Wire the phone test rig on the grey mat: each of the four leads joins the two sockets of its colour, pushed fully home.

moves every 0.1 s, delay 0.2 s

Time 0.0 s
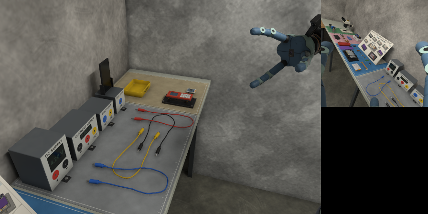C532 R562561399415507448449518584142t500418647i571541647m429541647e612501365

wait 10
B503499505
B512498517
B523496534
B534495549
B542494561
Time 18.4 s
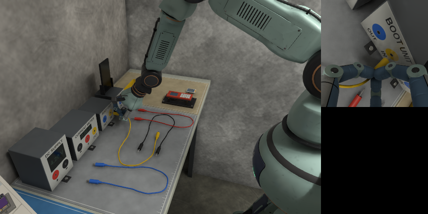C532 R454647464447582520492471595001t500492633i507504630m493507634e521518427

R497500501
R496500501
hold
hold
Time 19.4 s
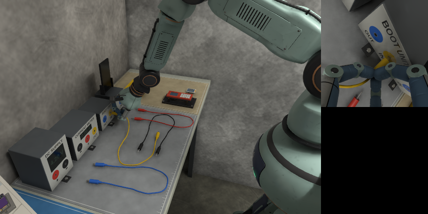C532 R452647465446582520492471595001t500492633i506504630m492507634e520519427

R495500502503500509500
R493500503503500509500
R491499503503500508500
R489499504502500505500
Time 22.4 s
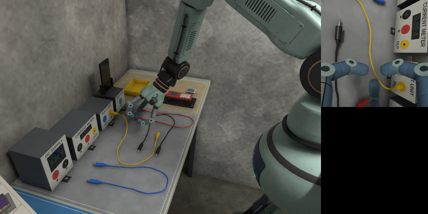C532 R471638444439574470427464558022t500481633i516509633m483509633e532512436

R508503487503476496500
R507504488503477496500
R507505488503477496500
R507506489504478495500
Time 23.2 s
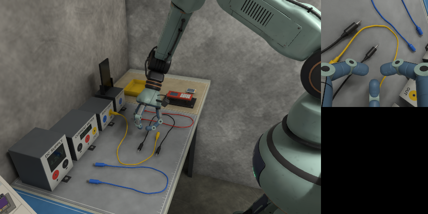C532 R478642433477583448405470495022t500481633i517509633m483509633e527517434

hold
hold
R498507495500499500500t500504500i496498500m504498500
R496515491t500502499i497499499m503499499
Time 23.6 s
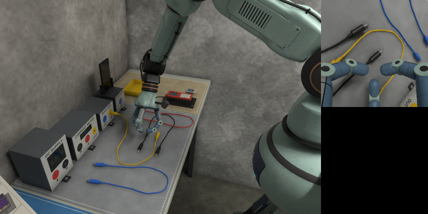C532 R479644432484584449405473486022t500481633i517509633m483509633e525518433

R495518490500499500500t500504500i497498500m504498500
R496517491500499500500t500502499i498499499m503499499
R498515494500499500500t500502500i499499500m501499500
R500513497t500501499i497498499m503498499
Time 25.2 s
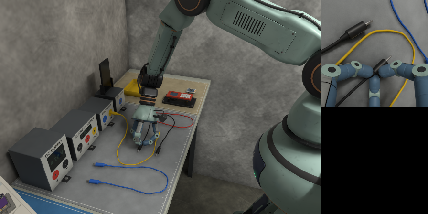C532 R477656428485584448405473484009t500488633i513508632m491505633e520527433

hold
hold
R500501499
hold
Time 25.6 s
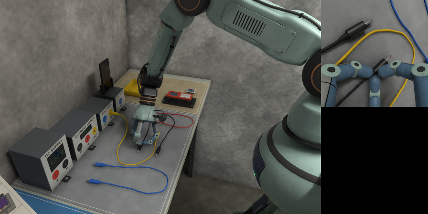C532 R477656428485584448405473484007t500489632i512507630m492505632e520527433

hold
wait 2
R500499500
R500496500
R500492500t500504498m505496496
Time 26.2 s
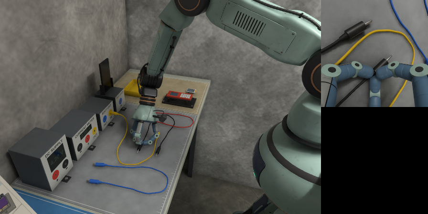C532 R477656428485584448405473484005t500489632i510506629m492506632e520527433

R500489500i498499500
R500486500
R500485500t500504498m506495496
R500490500
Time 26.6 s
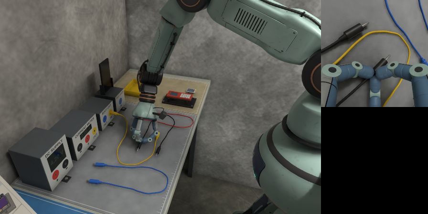C532 R477652428485584448405473484004t500490632i510505629m492506633e521525432

hold
hold
R500500500t500505497i499500500m506495495
R500499499499501500500
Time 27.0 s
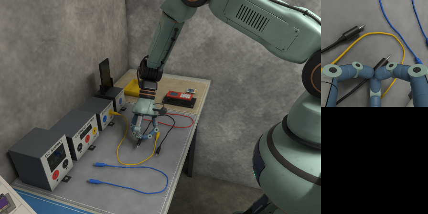C532 R477649428485584448405473484002t500490632i508504629m493506633e522522431

R498494498498507502500
R496489497496515504500
R494487494495520505500
R492489491495522505500
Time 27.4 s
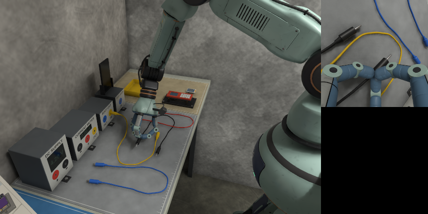C532 R476647427479583448405471491002t500491632i508504629m493507633e523521432

R490491489496523504500
R489493488497523503500
R488495488498523502500
R486496487500524501500
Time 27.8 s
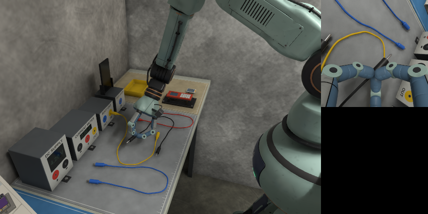C532 R472642424458578453409465525002t500491632i508504629m493507633e525515430

R485497486501524500500
R484499486502524499500
R483500487503523498500
R483501487503522498500
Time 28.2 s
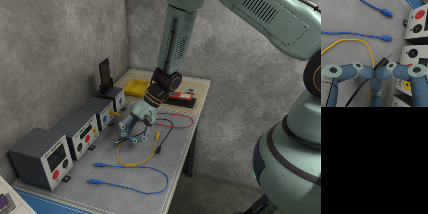C532 R465641418443577471424465554002t500491632i508505629m493507633e523510423

R482501488503521498500
R482502489503522497500t500505497i498499500m507493494
R480503491502522497500i499499500m506494495
R479504491501522498500i498499499m507493494
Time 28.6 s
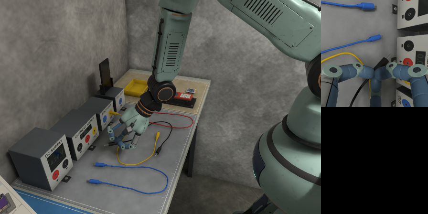C532 R458641414441580493443464574002t500491632i508505629m493507633e518508410

R478505493499523498500t500506496i497499499m508493493
R477505494497524499500t500507496m509492493
R477506497496522500500t500506497i498499500m507493494
R478506499495520500500t500505497
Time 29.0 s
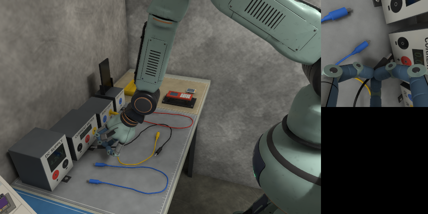C532 R449643411445582512470467589001t500491632i507504629m493507633e513509399

R480506502496513501500
R483505503498507502500m507493494
R491503503
hold
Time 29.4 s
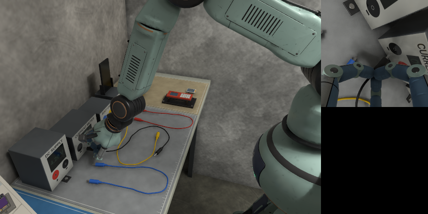C532 R440646411448583520492472596001t500491633i507504630m493507634e509514394

R500499501501500501500
R500500500
hold
R500500500
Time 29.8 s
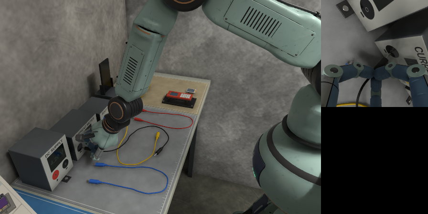C532 R438646411447582521494472596001t500491633i507504630m493507634e508516393

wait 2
R498500499500503500500
R497500498500506501500
R497500498500505501500
R498500500
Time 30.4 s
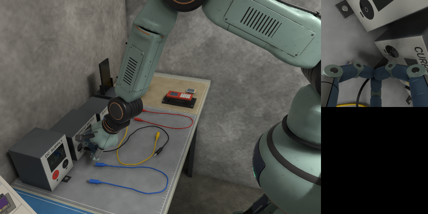C532 R438646411448582523497472596001t500491633i507504630m493507634e508516392

R497500501
R496500502
R496501502502500504500
R496501502503500509500
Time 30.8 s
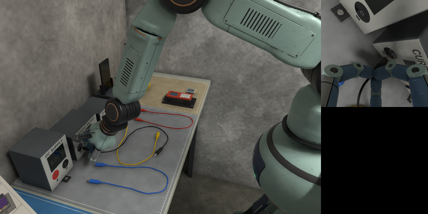C532 R436646411448582524500472596001t500491633i507504630m493507634e508517392

R495500501504500512500
R494499501504500513500t500507496i497499498m509492493
R493500502502500509500t500508495i496498497m509492492
R492500502
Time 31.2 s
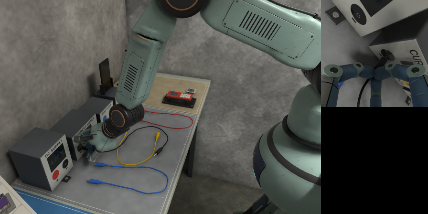C532 R435646412440575527503468595001t500491633i507504630m493507634e507519391

R489499504
R488499504
R491500504
hold
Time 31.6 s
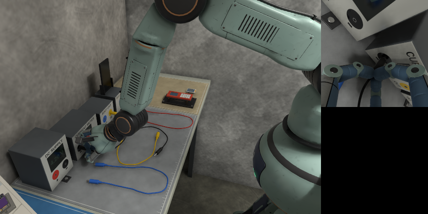C532 R433646412434570528505467594001t500491633i506504630m493507634e506521391

R495499502
R498499501
hold
hold
R499499501t500507496
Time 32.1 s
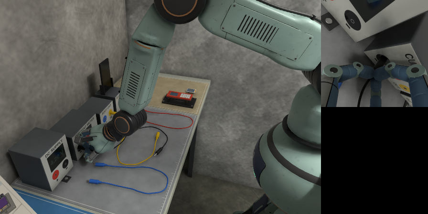C532 R433646412434570528505467594001t500491633i506504629m493507634e506521392

R501498500t500503497i500500499m505494494
R509493500500500499500t500495499i506503502m497499497
R518488500500501498500t500490500i510506503m492502499
R529485502499506497500t500491500m491503499
R536486505498511496500
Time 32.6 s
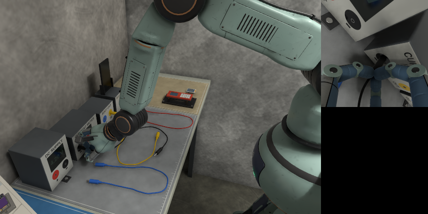C532 R434645412434570528505467594003t500490633i507504630m492506633e506520392

R535490508498514496500t500498500
R531493509498517496500
R529496509498519497500
R527497509498519497500
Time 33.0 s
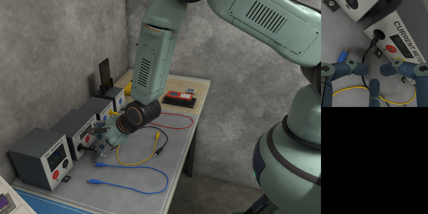C532 R448640414442573535517468593021t500481633i516509632m484509632e511511390

R525497509498519498500
R524498509498519498500
R523500509498519498500
R522500509498519498500
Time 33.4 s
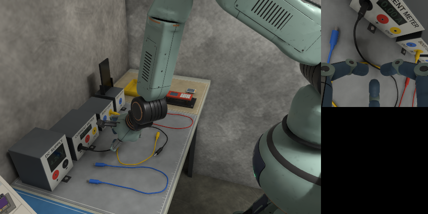C532 R462638419458577548544471585022t500481633i516509633m483509632e513506388

R522500510498518498500
R521500510498518499500
R521501510499519499500
R521502510499519499500
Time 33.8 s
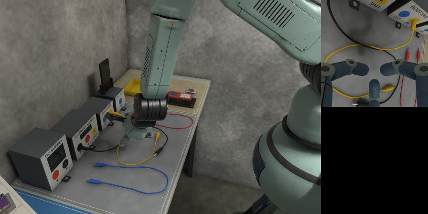C532 R471638423472579554562472573022t500481633i516509633m483509632e514505388

R520503509498518499500
R520503510497518499500
R520504510497519499500
R520506510498519498500
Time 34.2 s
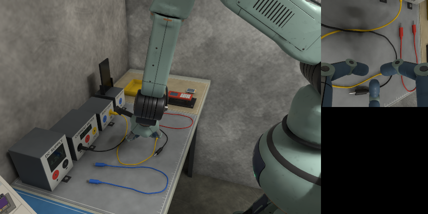C532 R482639427490581557581473552022t500481633i516509633m483509632e514505390

R519510510498517498500
R515512508498515499500
R509508505499509499500
hold
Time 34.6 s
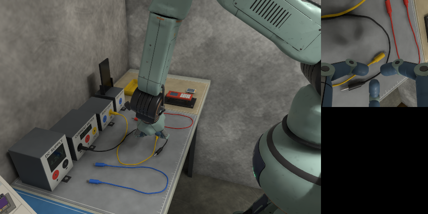C532 R491643431507584554592473529022t500481633i516509633m483509632e513508394

hold
R500500500500500500500
R500501501t500504500i496498500m504498500
R500507506t500503499i497499499m502499499
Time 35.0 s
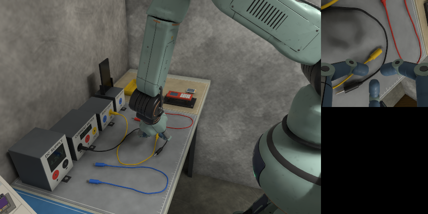C532 R492644432510584554593473525022t500481633i516509633m483509632e513509395

R500514512500499500500t500504500i497498500m503498500
R501518515500498500500t500502499i498499499m502499499
R501518514t500501501i499499501m502499501
R501515508t500501499i497498499m502499499
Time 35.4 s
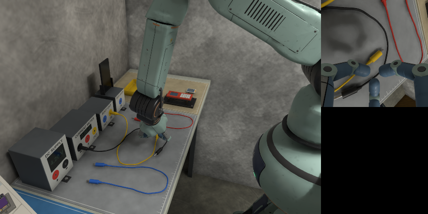C532 R492648436510584554593473525015t500485632i513508632m486508632e511513398

R500512503t500499500i501500500m499501500
R499510500t500500501i501500500m500500501
R500509500t500500501i501501501
R500505500
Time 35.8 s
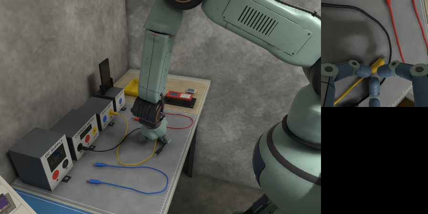C532 R493654439509584554593473526013t500485632i512507632m487507632e509518400

hold
hold
hold
Rt500505500m504497500
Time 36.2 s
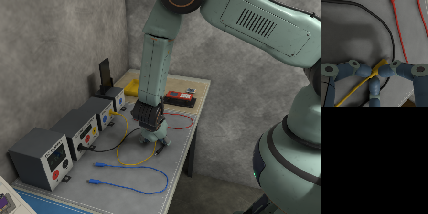C532 R493656439509584554593473526013t500485633i513508632m488508633e508519400

Ri501500500
Rt500505500m504497500
Rt500500499
Rt500502498i497498499m503498497
Rt500504497i495496498m505497496
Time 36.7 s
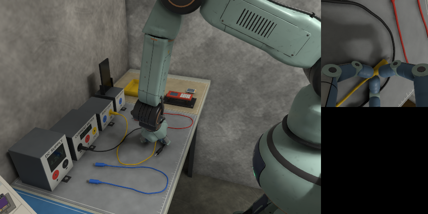C532 R493656439509584554593473526009t500490633i513508632m491506633e508519400

hold
hold
hold
hold
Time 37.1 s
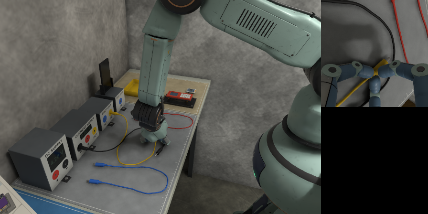C532 R493656439509584554593473526006t500490632i512507630m491506633e508519400

Ri498499500
hold
R500500500
R500498500
R500494500i498499500m505496496
R500490500t500504498
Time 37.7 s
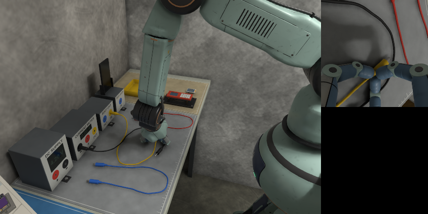C532 R493656439509584554593473526005t500490632i510506629m491506633e508519400

R500487500m506495496
R500485500i498499500
R500487500t500504497
Rt500504498i500500501m504495496
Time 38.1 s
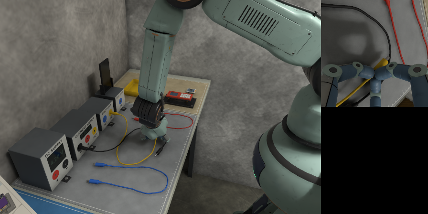C532 R493652439509584554593473526003t500491632i508505629m492507633e510516400

R500499500m504495497
Rm505495496
Rt500505497i499499500m506494495
R497495500500496500500
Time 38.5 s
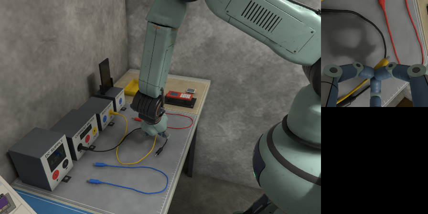C532 R493649439509584554593473526002t500491633i507504629m492507633e511513400

R493487498500489501500
R489484496500483502500
R485486496500482502500
R483491495500482501500
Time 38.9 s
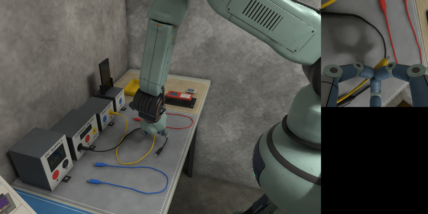C532 R491646438505584554590473533002t500491633i507504629m492507633e513510399

R483494495500482501500
R483496495500482502500
R482497496500482502500
R482498496500481501500
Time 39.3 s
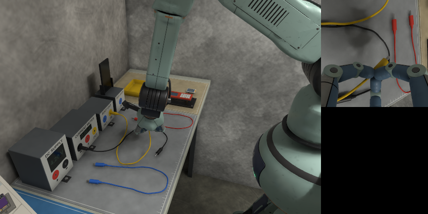C532 R484642436488584553579475556002t500491633i507504629m492507633e515506398

R482499496500481500500
R482501496499482500500
R481502496499482501500
R481502497500482501500
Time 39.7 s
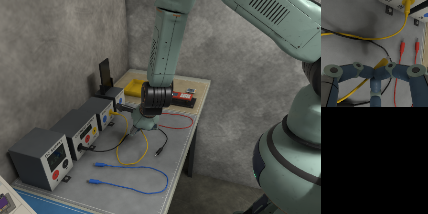C532 R474641434472583547558476578002t500491633i507504629m492507633e516505399

R481502497500482501500
R480503497500482500500
R479503498500481500500
R479504499501481500500
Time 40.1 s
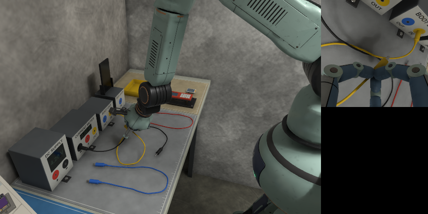C532 R467642433461583539538476589002t500491633i507504629m492507633e516506402

R478505500502482501500
R476506500502482501500
R475506501503482500500
R476506503503486501500
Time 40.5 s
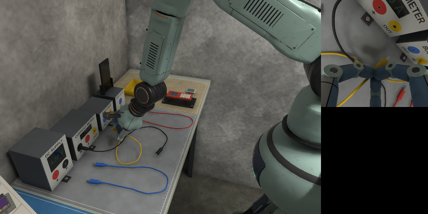C532 R457643432451583528513475596002t500491633i507504629m492507633e515509405

R479506504502492502500
R485504503501497502500
R493502501
hold
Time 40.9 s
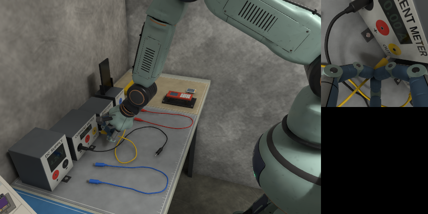C532 R446646433445581521493471595002t500491633i507504629m492507633e512516408

R500499500
hold
hold
R498500502
R496501503
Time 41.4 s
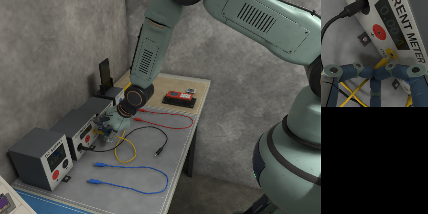C532 R445646433445581521493470595002t500491633i507504629m492507633e512516408

R496501503
R496500502
R497500501
R496500501500500501500
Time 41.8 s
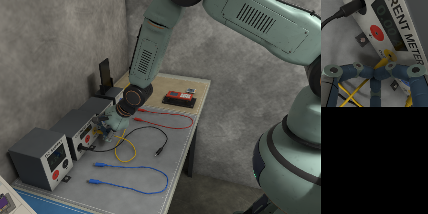C532 R443647434445581521493470595002t500491633i507504629m492507633e512517408

R496500501501500504500
R496500501502500508500
R494500502503500510500t500506496i497499499m508493494
R492500503504500511500t500507496i497498498m509493493
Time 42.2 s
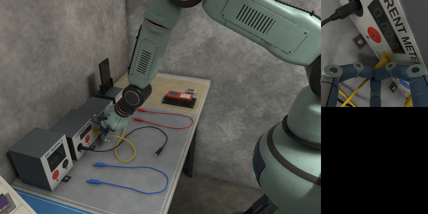C532 R442646434442578522495469595002t500491633i507504629m492507633e511518409

R490499503503500508500i497498498
R489499504
R491500504
hold
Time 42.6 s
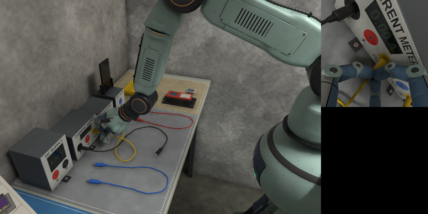C532 R440646435433570525498465594001t500491633i506503629m492506633e510521409

R495499502
R498499501
hold
hold
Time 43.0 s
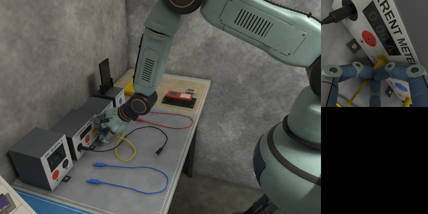C532 R440646435433570525498465594001t500491633i506503629m492506633e510521409

R499499500
R501498499t500503497i500500499m505495495
R507493496500500500500t500496499i506504502m498500498
R513488491499499498500t500490500i510506503m492503499
R518484480499498497500t500490500m492503499
